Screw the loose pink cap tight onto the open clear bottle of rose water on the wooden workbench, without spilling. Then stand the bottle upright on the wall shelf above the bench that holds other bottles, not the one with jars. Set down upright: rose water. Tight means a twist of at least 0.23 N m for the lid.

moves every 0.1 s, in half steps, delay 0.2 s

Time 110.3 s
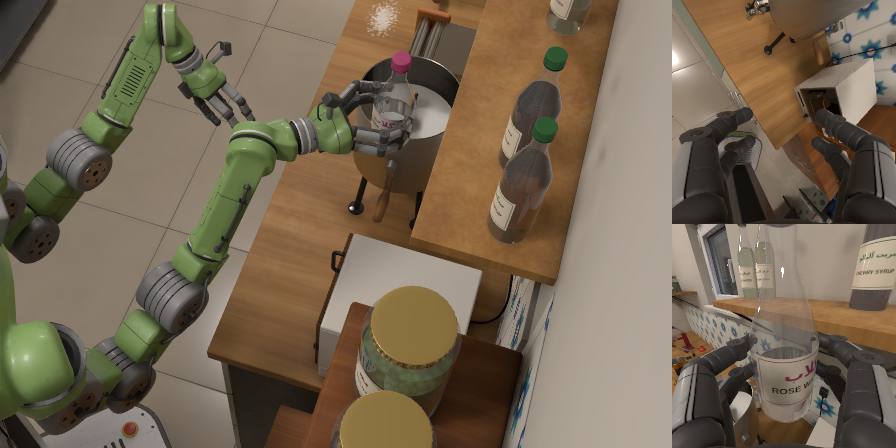C559 R535812489593506537537500407059t518463646i518538646m482538646r482463646e440864427 L461884540549584478557449435070t518543646i518457647m482457647r482542647e388877507

R498500493
hold
hold
R497496495
hold
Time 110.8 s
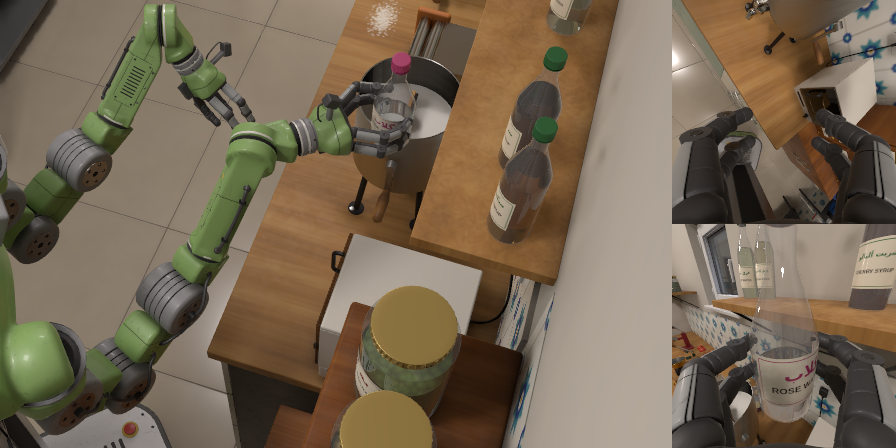C559 R535812489593506537537500407059t518463646i518538646m482538646r482463646e440864427 L461884539549584478557449435070t518543646i518457647m482457647r482542647e388877507

R498486496
R505468497
R512444495
R518426494
R524414496
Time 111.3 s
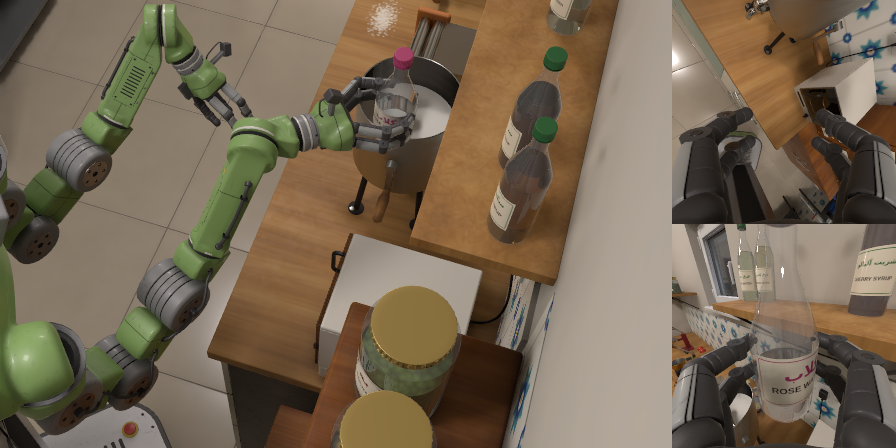C559 R536808489593506536537500407059t518463646i518538646m482538646r482463646e441862427 L461884539549584478557449435070t518543646i518457647m482457647r482542647e388877507

R528412497
R541424498
R561442496
R575464497
R583484497
